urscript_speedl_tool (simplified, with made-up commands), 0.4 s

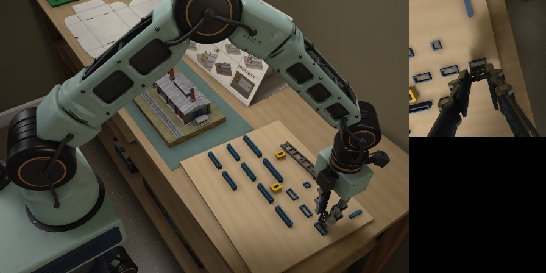R 263 786 494, 0 100 0, 48 0 -88, 25. Base. Camera 871, -2 73 68, 100 2 0

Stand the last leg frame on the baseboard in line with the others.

speedl(in_tool([-0.001, -0.001, -0.013, 0.00, 0.00, 0.00]), a=5)
rq_move(255)
set_base([0.000, 0.000, 0.000])
